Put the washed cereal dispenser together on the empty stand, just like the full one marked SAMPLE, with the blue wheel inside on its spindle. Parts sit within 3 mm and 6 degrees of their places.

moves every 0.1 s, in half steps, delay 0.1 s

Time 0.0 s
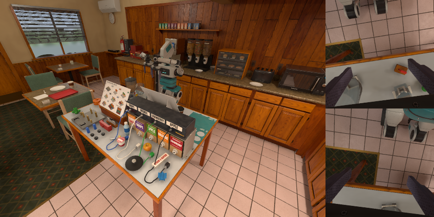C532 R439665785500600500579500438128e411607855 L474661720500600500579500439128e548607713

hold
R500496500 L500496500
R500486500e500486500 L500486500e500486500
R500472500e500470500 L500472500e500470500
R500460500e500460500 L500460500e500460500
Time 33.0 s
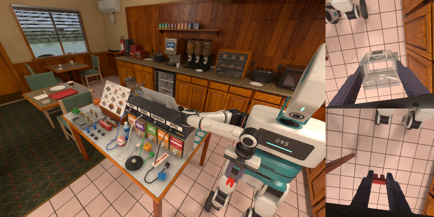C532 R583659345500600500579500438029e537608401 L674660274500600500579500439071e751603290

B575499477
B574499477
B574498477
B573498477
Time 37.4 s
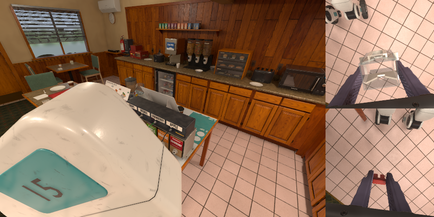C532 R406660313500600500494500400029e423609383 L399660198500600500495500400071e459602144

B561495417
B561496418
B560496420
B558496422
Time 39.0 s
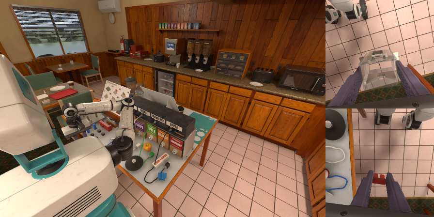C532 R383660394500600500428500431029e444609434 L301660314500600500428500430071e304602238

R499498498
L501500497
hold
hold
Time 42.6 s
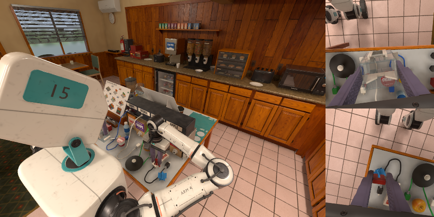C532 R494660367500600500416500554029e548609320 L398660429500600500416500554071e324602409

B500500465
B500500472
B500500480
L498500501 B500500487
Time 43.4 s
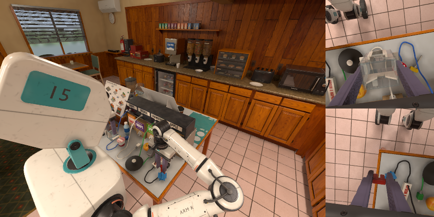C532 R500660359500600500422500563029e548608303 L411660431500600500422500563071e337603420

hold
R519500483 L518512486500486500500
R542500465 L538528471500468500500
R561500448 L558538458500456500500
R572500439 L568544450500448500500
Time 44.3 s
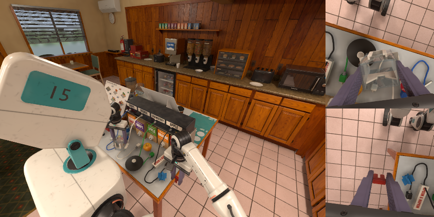C532 R521660342499600500422499563029e552614276 L430673417499600500401499515071e357593427

R575500436 L573550447499442498500
R570500440 L575550446499442498500
R560500451 L575550446501442497500
R545500463 L573550447501442497500
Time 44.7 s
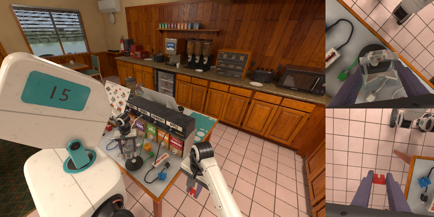C532 R537660328499600500422499563029e548617258 L446685405499600500404499471071e381589429

R524500481 L567552452499446498500e600508486
R508500494 L555556461499454498500
L534560477499472498500
L516560491
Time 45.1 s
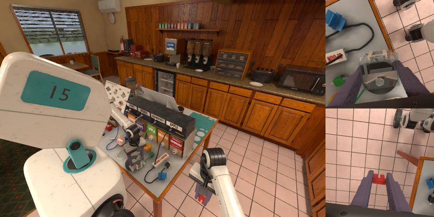C532 R543660323500600500422500563029e546618252 L460696395499600500423499436071e404592427

L504550500
L501538502501500497500
L500532500
L500528500
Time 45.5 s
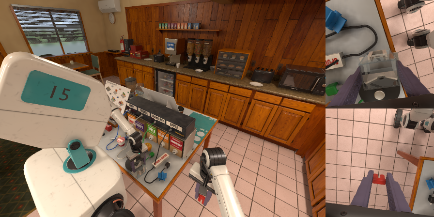C532 R543660323500600500422500563029e546618252 L462708394500600500426500433071e409598427

L500516500
hold
hold
L500502500500500500521
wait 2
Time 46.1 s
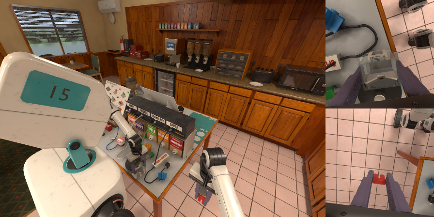C532 R543660323500600500422500563029e546618252 L462711394500600500426500433071e410600427

hold
hold
hold
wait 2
L501474502
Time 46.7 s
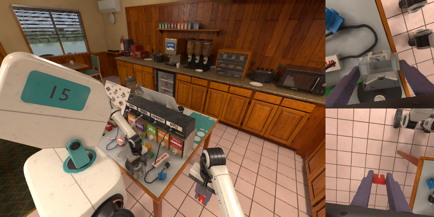C532 R543660323500600500422500563029e546618252 L462711393500600500426500433092e411600427

L503446501500502500492
L518430497500510500500e491460489
L536434493500520500474
L567460489500536500500
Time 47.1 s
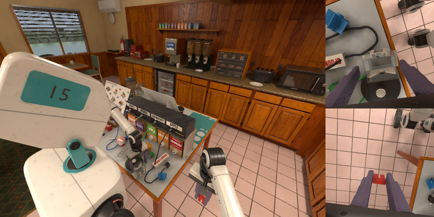C532 R543660323500600500422500563029e546618252 L463702393501600500424500436092e408595426

R500500500 L591488483499550503462
L602502480499558503500
L605504481500558500482
L601512483501558497500
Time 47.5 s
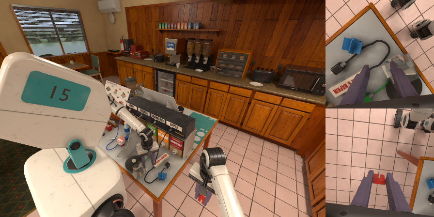C532 R543660323500600500422500563029e546618253 L481697390499600499406499465047e420598421

L591522485501554497497
L563536490501536497500
L533542497501518497500
L512528502
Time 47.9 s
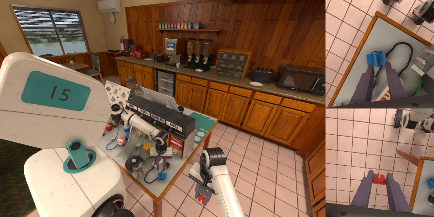C532 R543660323500600500422500563029e546618252 L500701387499600500400499501026e434608413

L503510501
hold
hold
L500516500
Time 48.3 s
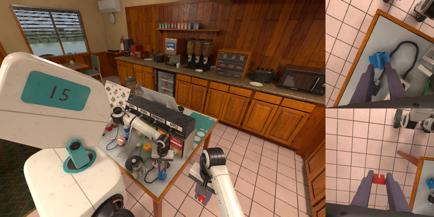C532 R543660323500600500422500563029e546618252 L501705387500600500400500504026e436611412

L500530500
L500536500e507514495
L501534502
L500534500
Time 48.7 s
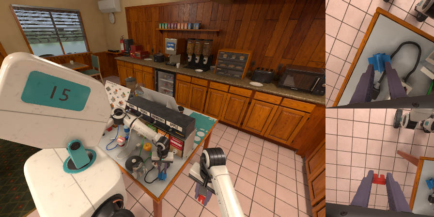C532 R543660323500600500422500563029e546618252 L501710387500600500400500504026e437613412

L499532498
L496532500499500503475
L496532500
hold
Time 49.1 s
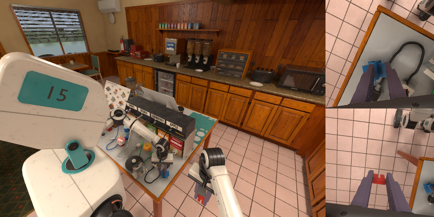C532 R543659323500600500422500563029e546618252 L502712387502600501400502504025e437614411

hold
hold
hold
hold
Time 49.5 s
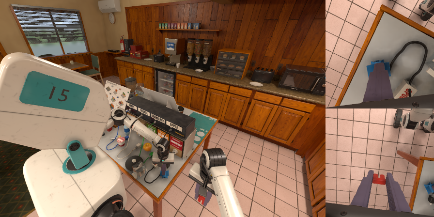C532 R543660322500600500422500563029e546618252 L503712387503600501400503504000e437614411

hold
L483510501499500507526
L486488502
L499480509499498503500
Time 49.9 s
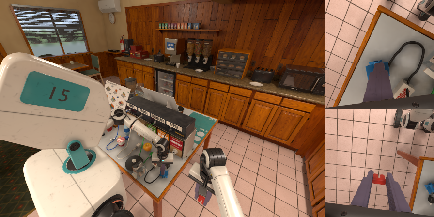C532 R543660323500600500422500563029e546618252 L502711387501600500400501504000e437614412

L513480516500496500500
L516484517500494500500
L515488515
L509494511500498500500
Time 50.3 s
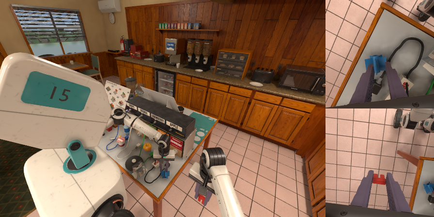C532 R543659323500600500422500563029e546618253 L504707390501600500400501501026e437613412

hold
hold
L506518499501504502500
L511536500501506502500
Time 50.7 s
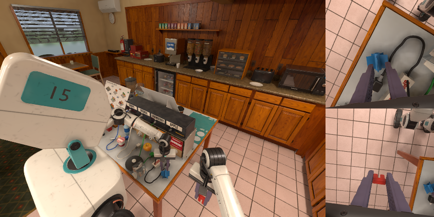C532 R543659323500600500422500563029e546618253 L505707391501600500400501501026e437613411

L508544499500506500500
L503538501
L501522502
L500508500
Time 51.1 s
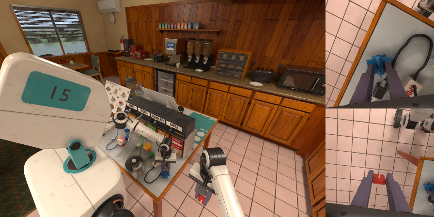C532 R543660323500600500422500563029e546618253 L506716391500600500400500504026e439619409

hold
L500500500500500500474
L500500500
hold
hold
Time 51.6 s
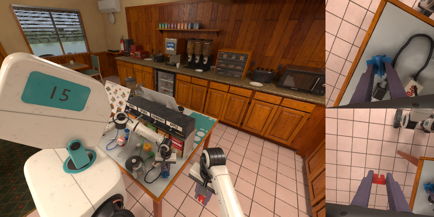C532 R543660323500600500422500563029e546618252 L506716391500600500400500504021e439620409

hold
hold
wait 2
L500474500
L496446500500498500500
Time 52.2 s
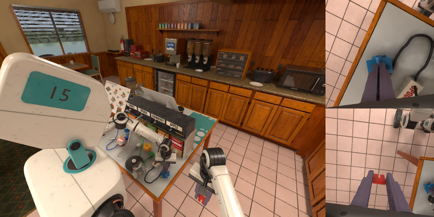C532 R543660323500600500422500563029e546618252 L506716391500600500400500504002e439620409

L477426501503486501500
L456420504503472503500e469428520
L441422503503464503500
L430428504506458504500
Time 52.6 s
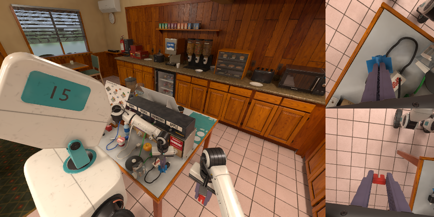C532 R543660323500600500422500563029e546618252 L500699392500600502400500490002e435608413

L417438505506454504500
L409450506506454504500
L402470505506454504500
L398488504504454505500
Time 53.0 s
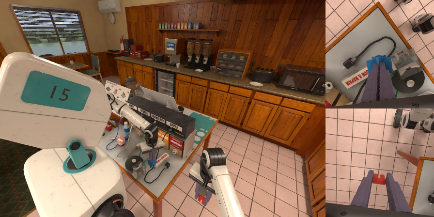C532 R543660323500600500422500563029e546618252 L482687393497600507409500458002e423593417

L402502505504458505500e446466512
L416510503504464505500
L449528502503478503500
L483542501
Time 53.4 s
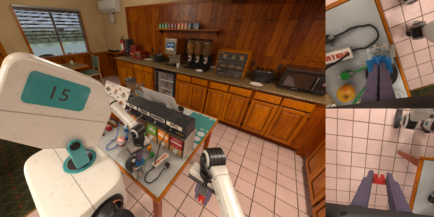C532 R543660323500600500422500563029e546618252 L463688393493599509425501434002e411585420

L498532501
hold
L500500500500500500500
hold
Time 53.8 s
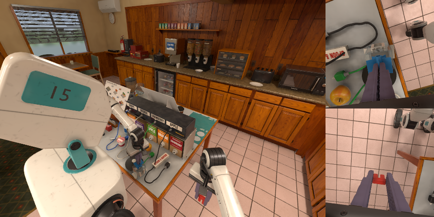C532 R543660323500600500422500563029e546618252 L462693393492599509426500433002e412588421

L500502500
L500506500
L500512500
L500514500
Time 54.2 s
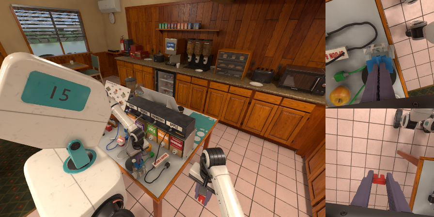C532 R543660323500600500422500563029e546618252 L462694393492599509426500433002e412588421

L500514500
L501508497
L503504497
L501504497493500494500
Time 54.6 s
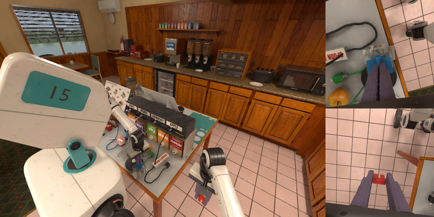C532 R543660323500600500422500563029e546618252 L462696393492599509426500433002e413589421

L498508501487500490500
L495512504487500490500
L497516503492500492500
L500520500496500495500
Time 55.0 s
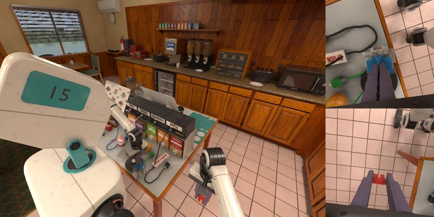C532 R543660323500600500422500563029e546618252 L462698394498600501426500433002e408592425

L500522500
L499514503499500498500
hold
hold
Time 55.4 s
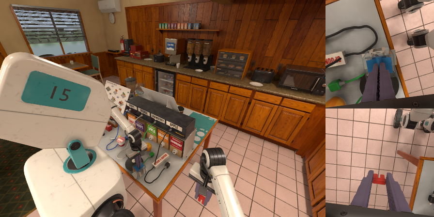C532 R543660323500600500422500563029e546618252 L461702394500600500426500433002e407594426

hold
L502512499
L502524499
L500528500
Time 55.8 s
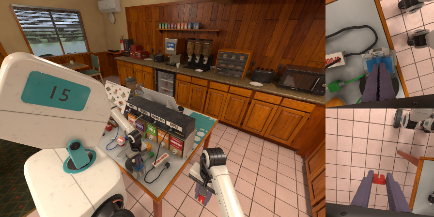C532 R543660323500600500422500563029e546618252 L462704393500600500426500433002e407595427

L500524500e512506497
hold
L500502500
hold
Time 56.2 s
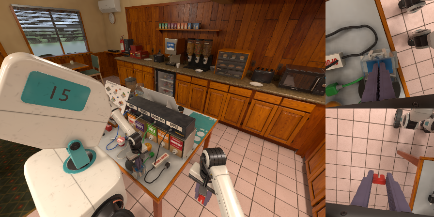C532 R543660323500600500422500563029e546618252 L462708393500600500426500433002e410597426

hold
hold
L500500500500500500514
hold
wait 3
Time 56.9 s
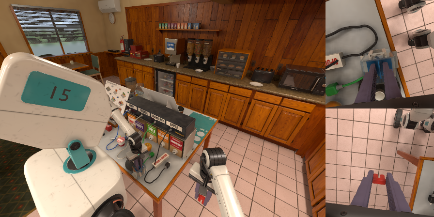C532 R543660323500600500422500563029e546618252 L462708394500600500426500433016e409597426

hold
hold
hold
L500472500
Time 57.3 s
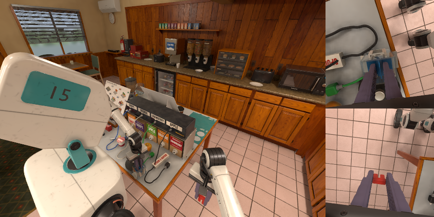C532 R543660323500600500422500563029e546618252 L462708393500600500426500433016e409597426

L495446504500498500500
L476446525499490498500
L452464551499480498500
L435486567498474496500e394504526
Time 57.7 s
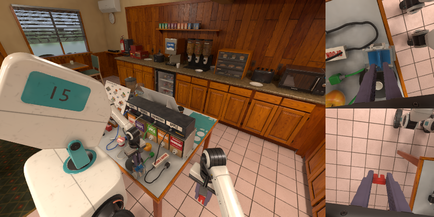C532 R543660323500600500422500563029e546618252 L458698397501600500429501429016e403592427

L426502573498472496500e377540533
L425508575498470496500e368556526
L426512577498468496500e372562511
L426512577498470496500e377562496
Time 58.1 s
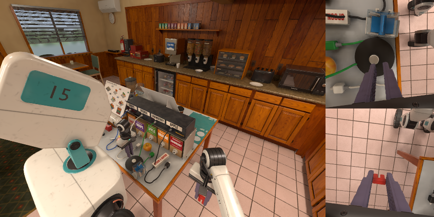C532 R543660323500600500422500563029e546618252 L442698413505600499447502415016e376599433

L426510577501470497500e385554484
L426510577501468497500e402540474
L426510577498470496500e410538467
L426510577498470496500e415538462
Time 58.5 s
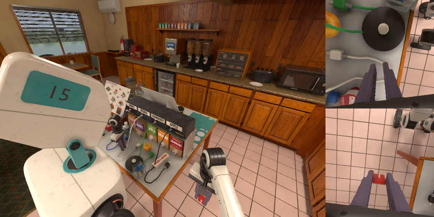C532 R543660323500600500422500563029e546618252 L426700430509600500468502405016e351610430

L424512578500470496500
L427510579501470497500
L426510577499470498500
L426510577498470496500
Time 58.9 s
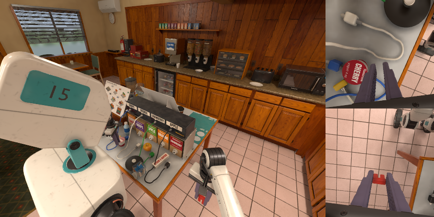C532 R543660323500600500422500563029e546618252 L410703447512599501490502400016e334618421

L426512577500468496500
L426516577500468496500
L426518577500470496500
L430520575500470496500
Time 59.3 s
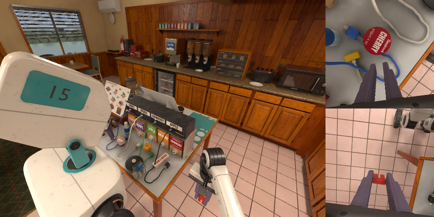C532 R543660323500600500422500563029e546618252 L393706464515599503514501401016e327621415

L434522569499472498500
L454532550500482500500
L477540527502490499500
L491528510
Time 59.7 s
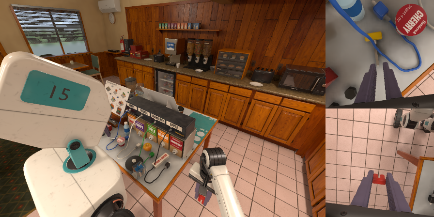C532 R543660323500600500422500563029e546618252 L381712477517599504531499405016e328622416

hold
hold
hold
L504514500
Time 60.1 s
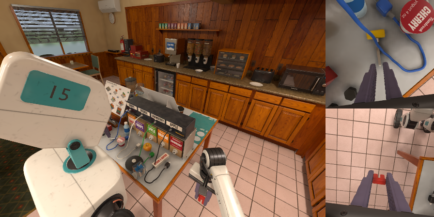C532 R543660323500600500422500563029e546618252 L380714477517598505532500405016e328622416

L504530500
L504536500
L507534501
L507532501
